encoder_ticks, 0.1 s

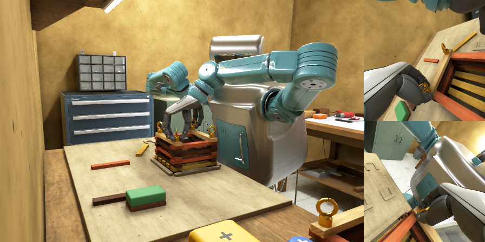R joints 118 1 -82 87 137 -109 -100, 371 9 141, 0 0 -100, -96 -29 0, 13, tips 15 33 125, 22 61 126, 4 60 126. L joints 148 51 -114 128 86 -57 52, 502 147 139, 0 0 -100, -88 47 0, 14, tips 15 -32 124, 21 -62 125, 4 -61 125. Torso joints 134. Base. Camera 877 891 338, -46 -87 -18, -89 46 1
3390,2063,1119,3036,3605,808,905,13,15,33,125,22,61,126,4,60,126,3737,2633,748,3500,3031,1404,2637,14,15,-32,124,21,-62,125,4,-61,125,134,0,0,2048

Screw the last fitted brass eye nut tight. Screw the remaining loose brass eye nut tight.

3391,2061,1119,3038,3603,806,903,0,15,40,122,21,57,124,4,58,124,3738,2631,748,3502,3025,1399,2653,13,15,-35,123,20,-60,124,4,-62,124,134,0,0,2048
